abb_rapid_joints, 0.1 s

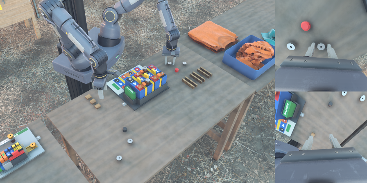R joints 11 7 -8 108 -21 59 -29, 371 -365 216, 1 0 -100, 34 -94 0, 57. L joints 16 48 14 98 -48 43 -35, 486 237 23, 0 0 -100, -91 -41 0, 41. Torso joints 585. Base. Camera 992 -1107 1213, -34 60 -72, 87 49 0
T_ROB_R: MoveAbsJ [10.9,7.0,-8.1,108.5,-20.7,59.0,-28.7], vmax, fine, tool0;
T_ROB_R: g_MoveTo 56.9;
T_ROB_L: MoveAbsJ [16.4,47.9,14.1,97.9,-47.5,43.2,-35.2], vmax, fine, tool0;
T_ROB_L: g_MoveTo 41.5;
Set_torso [584.7];
Set_base [0.0,0.0,0.0];

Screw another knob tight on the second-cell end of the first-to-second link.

T_ROB_L: g_MoveTo 1.5;
